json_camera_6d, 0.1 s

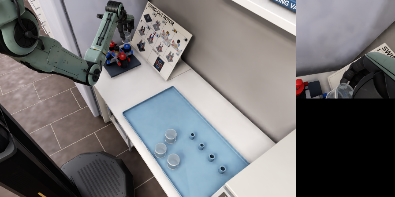R -133 -378 1275, 3 60 80, 28 -77 57, 42, tips 19 25 149, 31 86 150, 8 88 150, -13 51 67. Base. Camera 949, -2 -62 -79
{"arm": {"position": [-0.133, -0.378, 1.275], "rotation": [-0.959, -0.209, 0.193, 0.283, -0.770, 0.572], "gripper": 0.042, "thumb": [0.019, 0.025, 0.149], "index": [0.031, 0.086, 0.150], "middle": [0.008, 0.088, 0.150], "ring": [-0.013, 0.051, 0.067]}, "base": [0.000, 0.000, 0.000]}

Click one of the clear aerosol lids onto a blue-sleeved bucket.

{"arm": {"position": [-0.133, -0.366, 1.288], "rotation": [-0.959, -0.209, 0.194, 0.283, -0.769, 0.573], "gripper": 0.028, "thumb": [0.021, 0.049, 0.143], "index": [0.029, 0.074, 0.147], "middle": [0.008, 0.076, 0.146], "ring": [-0.013, 0.050, 0.068]}, "base": [0.000, 0.000, 0.000]}
